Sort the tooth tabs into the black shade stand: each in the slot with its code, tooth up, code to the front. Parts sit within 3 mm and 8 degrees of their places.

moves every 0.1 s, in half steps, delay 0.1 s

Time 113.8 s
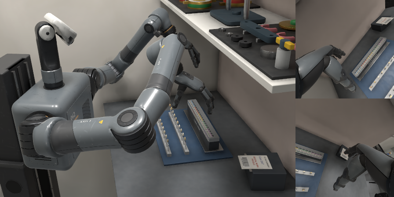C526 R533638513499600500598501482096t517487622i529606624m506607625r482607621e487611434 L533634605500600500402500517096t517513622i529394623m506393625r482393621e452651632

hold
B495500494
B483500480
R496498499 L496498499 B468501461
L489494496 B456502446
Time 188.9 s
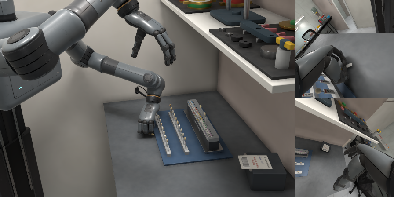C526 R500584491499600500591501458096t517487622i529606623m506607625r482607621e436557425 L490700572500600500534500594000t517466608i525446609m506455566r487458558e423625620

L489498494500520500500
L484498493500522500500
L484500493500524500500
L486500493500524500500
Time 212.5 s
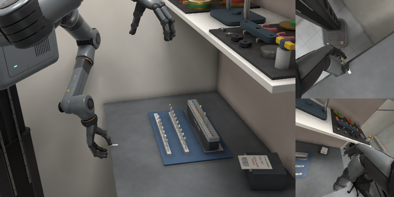C526 R500567491499600500591501458096t517487622i529606623m506607625r482607621e436540425 L452699552576563515561422512025t522454620i527413624m506412625r484412621e431606620

hold
hold
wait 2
Li499511500
Li499510501
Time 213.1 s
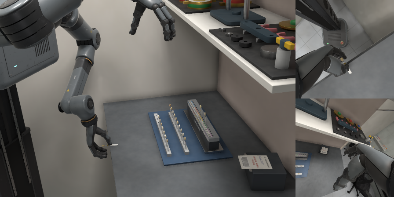C526 R500567491499600500591501458096t517487622i529606623m506607625r482607621e436540425 L452699552576563515561422512025t522454620i527413624m506412625r484412621e431606620

Li499509501
Li499509500
Li499510500
Li499508499
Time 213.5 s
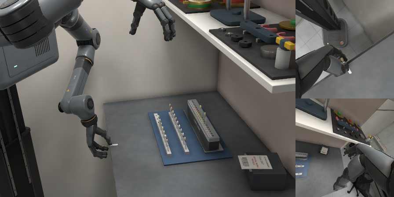C526 R500567491499600500591501458096t517487622i529606623m506607625r482607621e436540425 L452699552576563515561422512019t522454620i526425625m506412625r484412621e431606620

hold
Li500505499
Li499506499
Li499507499
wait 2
Lt508494498i500504500
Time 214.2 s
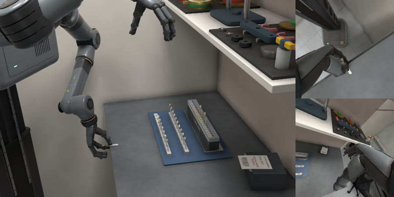C526 R500567491499600500591501458096t517487622i529606623m506607625r482607621e436540425 L452699552577562515561422512015t522455620i525435624m506412625r484412621e431607620

Lt512494497i500503500
Lt511494497i500501500
Lt511494497
Lt506494497i500499499
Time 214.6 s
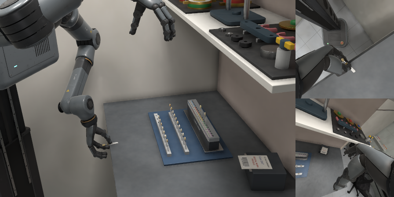C526 R500567491499600500591501458096t517487622i529606623m506607625r482607621e436540425 L452699552577563515561422512016t530456621i525435625m506412625r484412621e431607619

Lt500494498
hold
Lt492494499i500500501
Li500501501
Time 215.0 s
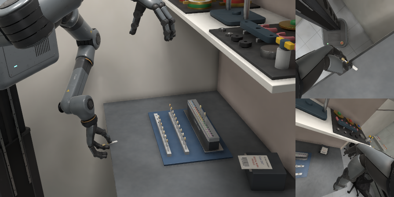C526 R500567491499600500591501458096t517487622i529606623m506607625r482607621e436540425 L452699552577563515561422512016t536455620i525433624m506412625r484412621e431607619

Li500502501
Li500504500
Li500505499
Lt494493497i500506498
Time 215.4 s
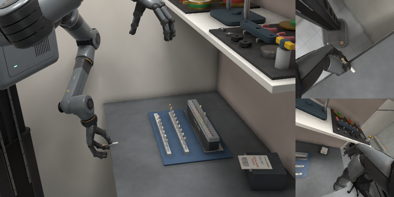C526 R500567491499600500591501458096t517487622i529606623m506607625r482607621e436540425 L452699552576563515561422512016t530455621i525432626m506412625r484412621e431607619

Lt491493497i500504498
Lt490492497
Lt493492496
Lt498493497i500501499
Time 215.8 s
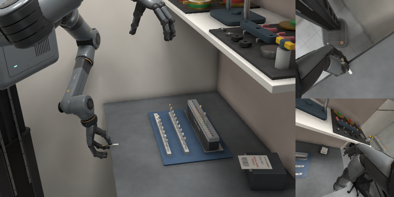C526 R500567491499600500591501458096t517487622i529606623m506607625r482607621e436540425 L452699552577562515561422512015t521455621i525434624m506412625r484412621e431607619

Lt506494498i500501500
L500504500
hold
hold
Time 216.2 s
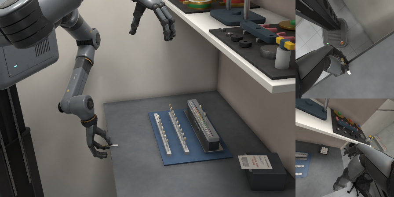C526 R500567491499600500591501458096t517487622i529606623m506607625r482607621e436540425 L452699552577562515561422512015t522455621i525433624m506412625r484412621e431607619

hold
Lt505501500i501491500m500487500r499490500
Lt507501500i501486502
Lt507500500i501486502r499492500
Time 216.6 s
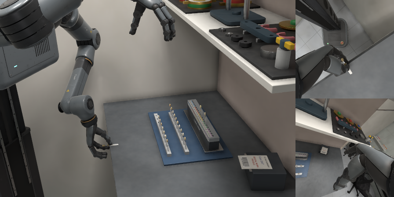C526 R500567491499600500591501458096t517487622i529606623m506607625r482607621e436540425 L452699552577563515561422512019t524455621i525431624m506409625r484410621e431607619

Li501486500r500495500
Lt499498499i501486499
Lt493497499i501487499
Lt489496499
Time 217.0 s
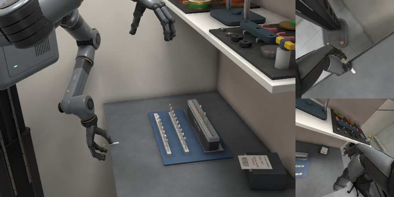C526 R500567491499600500591501458096t517487622i529606623m506607625r482607621e436540425 L452699552576563515562422512036t530458622i527412626m506400625r483400621e431607619

Lt489496499i501494499
Lt491496498i500495499
Lt498497499
Lt507498499
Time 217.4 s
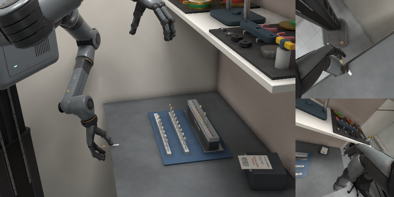C526 R500567491499600500591501458096t517487622i529606623m506607625r482607621e436540425 L452699552576563515561422512040t517457622i528401625m506400625r483400621e431607619

Lt512499500
Lt512499499
Lt512498499
L502502502t509498499
